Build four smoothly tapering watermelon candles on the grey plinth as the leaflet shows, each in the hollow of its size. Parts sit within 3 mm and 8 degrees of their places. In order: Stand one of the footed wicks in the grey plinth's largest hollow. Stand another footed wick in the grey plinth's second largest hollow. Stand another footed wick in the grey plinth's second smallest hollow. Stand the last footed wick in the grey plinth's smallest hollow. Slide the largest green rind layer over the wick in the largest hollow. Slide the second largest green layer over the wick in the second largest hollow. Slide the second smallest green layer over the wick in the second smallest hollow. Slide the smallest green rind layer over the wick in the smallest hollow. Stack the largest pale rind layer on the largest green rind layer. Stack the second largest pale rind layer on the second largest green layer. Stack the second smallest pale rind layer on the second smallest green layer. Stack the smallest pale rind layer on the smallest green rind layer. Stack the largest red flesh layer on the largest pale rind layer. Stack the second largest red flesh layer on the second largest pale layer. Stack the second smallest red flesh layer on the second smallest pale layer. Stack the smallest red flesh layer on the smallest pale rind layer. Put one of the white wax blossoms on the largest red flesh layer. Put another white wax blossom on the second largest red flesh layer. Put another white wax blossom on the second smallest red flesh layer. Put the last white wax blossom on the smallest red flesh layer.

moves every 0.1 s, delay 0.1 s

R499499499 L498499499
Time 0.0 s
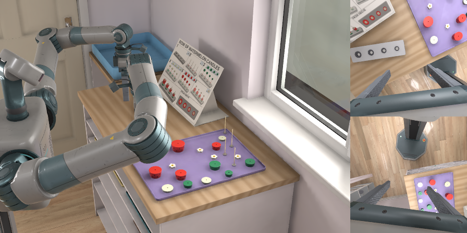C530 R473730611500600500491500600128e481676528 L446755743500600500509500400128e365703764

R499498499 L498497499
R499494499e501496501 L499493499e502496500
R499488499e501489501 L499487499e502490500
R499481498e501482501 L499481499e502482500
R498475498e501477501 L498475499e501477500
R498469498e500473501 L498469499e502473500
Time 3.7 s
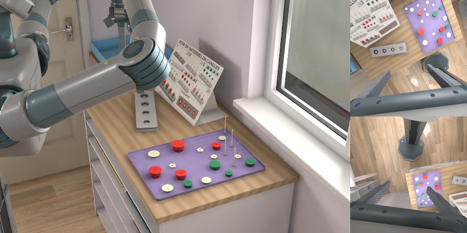C530 R473677613500600500490500599128e483624532 L445702744500600500510500401128e363650767

B509532534
B511539543
B512546551
B513552558
B514557563
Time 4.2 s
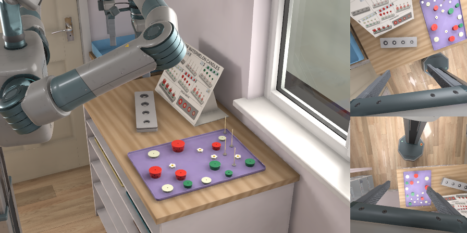C530 R473677644500600500478500597128e492624563 L429702770500600500523500403128e345650781

B515560567
B516563570
B516565572
B516565572
B515563570
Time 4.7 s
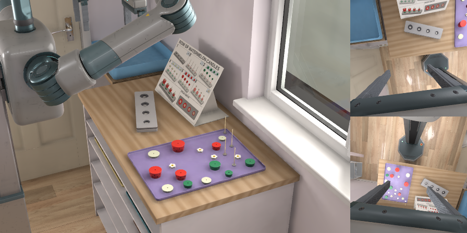C530 R460677707500600500453500588128e500624641 L384702818500600500548500412128e296650807

B515561567
B514557563
B513551558
B512545551
B511538543
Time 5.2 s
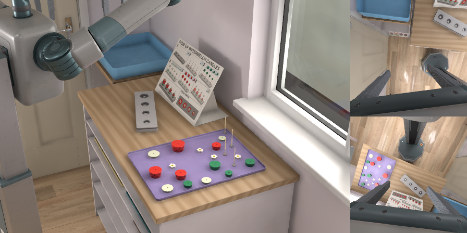C530 R435677756500600499434500575128e491624697 L336702847500600500566500425128e255650816

B509531534
B506522525
B504513515
hold
hold
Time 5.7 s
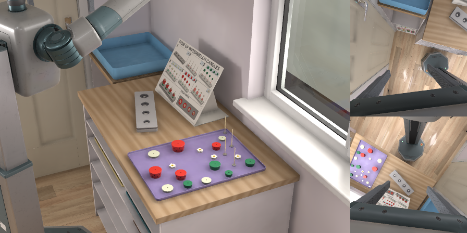C530 R422677775500600499427501569128e485624717 L315703856500600499573499432128e240650818

hold
hold
hold
hold
hold
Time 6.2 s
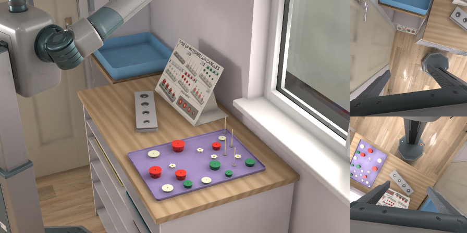C530 R423677774500600500427500569128e484624718 L315702855500600500573500432128e240650818

hold
hold
R508498495
R515499494501501500483
R529510492501504500500
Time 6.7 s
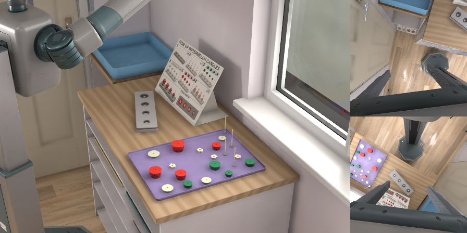C530 R423677774500600500427500569128e484624718 L315702855500600500573500432128e240650818

R540522489501509500468
R547532486500515500500 L500499498
R548533486500520500471
R543531486500524500500e521518471
R538528488500525500475e517514473
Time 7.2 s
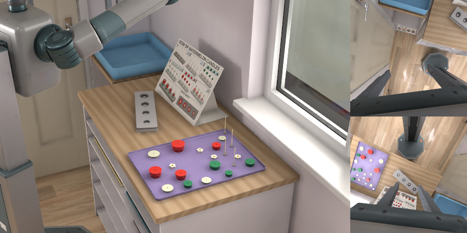C530 R440687771500600500440499580053e496633705 L315702855500600500573500432128e240650818

R534526489500525500500
R533525490500525500497
R534525490500525500500
R534525490500525500500
R535526489500525500500
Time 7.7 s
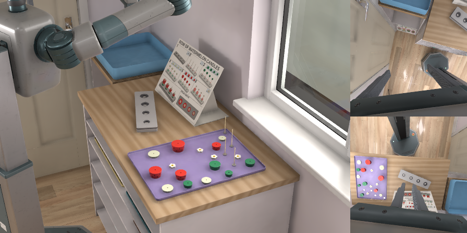C530 R453697768499600500469499595024e501638697 L315702855500600500573500432128e240650818

R534525489500525500500
R534525489500525499500 L499499498
R533525490500525499500
R534525490500525499500e508513480
R534525490501525500500e507513480
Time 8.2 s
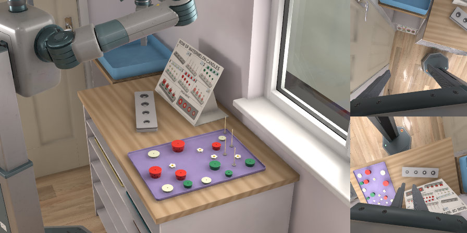C530 R469709764500600500509500600024e506646686 L315702855500600500573500432128e240650818

R534525489501525500500
R534525489500525500500
R534525489500525500500
R534525490500525500500
R534525490500525499500
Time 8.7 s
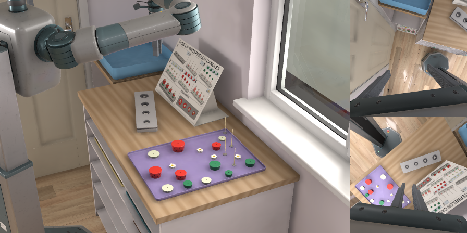C530 R483720760499600500544500590024e509651678 L315702855500600500573500432128e240650818

R534525489500525499500
R534525490501525499500
R534526489501525500500
R534525489500525500500e502511490
R534525490500525500500
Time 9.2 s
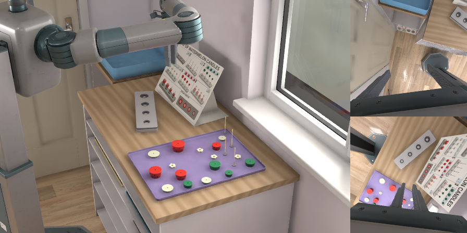C530 R496730757500600500570500571024e510657673 L315702855500600500573500432128e240650818

R534525490500525500500
R534525490500525499500
R534525490500525499500
R533525489500525499500
R533525490501525500500
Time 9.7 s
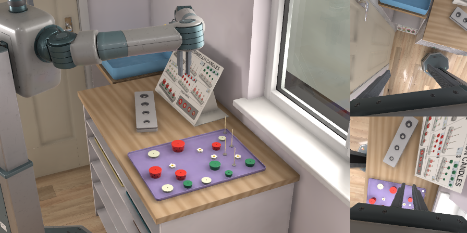C530 R511742754500600500592500538024e511663669 L315702855500600500573500432128e240651818

R534525490501525500500
R534525490501525500500
R534525490500525499500
R534526490500525499500
R535526490500525499500
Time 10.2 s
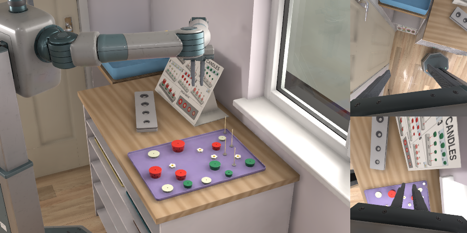C530 R524751750499600500600501507024e512667667 L315702855500600500573500432128e240651818

R539530489500525500500e500513507
R545533487500523500500
R549537486500519499500
R550538486501513499500
R542535488
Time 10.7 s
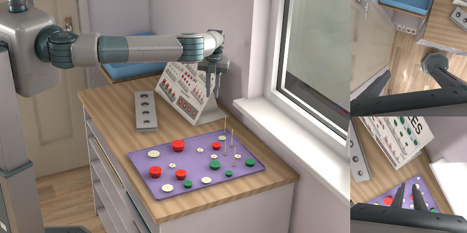C530 R541764746499600500596501473024e512674670 L315702855500600500573500432128e240651818

R532530490
R520522494
R511516496
R505510498500500499500
R502506499
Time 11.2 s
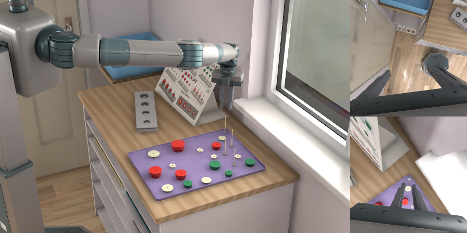C530 R554777743499600501594501467024e511682675 L315702855500600500573500432128e240651818

R500503499
hold
hold
hold
hold
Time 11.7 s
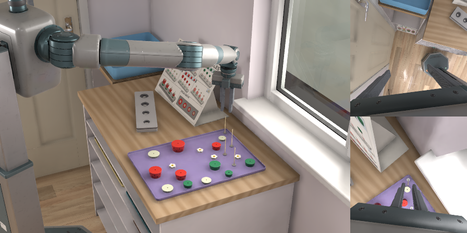C530 R555778743500600500594500467024e511683675 L315702855500600500573500432128e240651818

hold
R499498499
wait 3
R498506497
R497513496
R497521495
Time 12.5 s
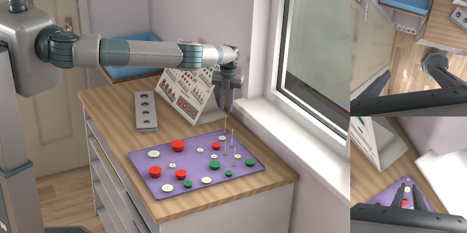C530 R554780743500600500594500467024e511683675 L315702855500600500573500432128e240651818

R498523496
R498523498
R499521499
R499517499
R500511499
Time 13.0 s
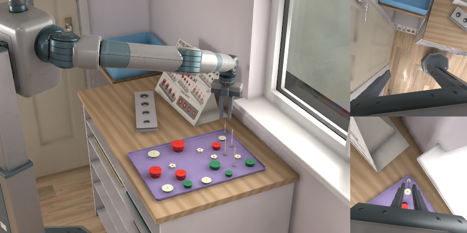C530 R554788742500600500594501467024e510688676 L315702855500600500573500432128e240651818

hold
R499502499
R499500499
R499500499500500500476
hold
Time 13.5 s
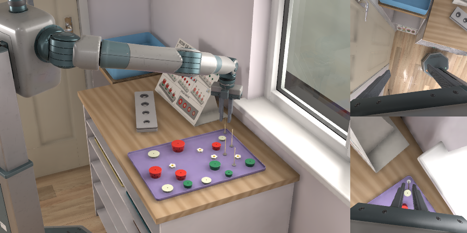C530 R554791742500600500594500467011e509690677 L315702855500600500573500432128e240651818

hold
hold
R499498499
R499490499
R495482499
R480476502500499500500
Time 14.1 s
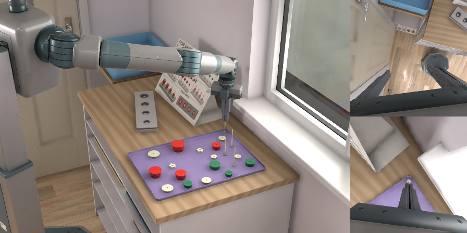C530 R553789742500600500594500467001e510688676 L315702855500600500573500432128e240651818

R462477505
R446481510500497500500
R437487515500495500500e502486494
R435490521500493501500
R436492527500492501500
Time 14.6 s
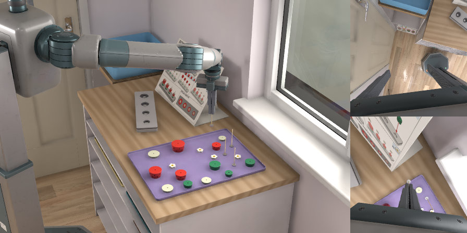C530 R536782746501600500596499471001e511683670 L315702855500600500573500432128e240651818

R438493533500492501500
R440494537500491501500
R443494541500491501500
R446494544500491501500e493500546
R449494548500492500500e491498549
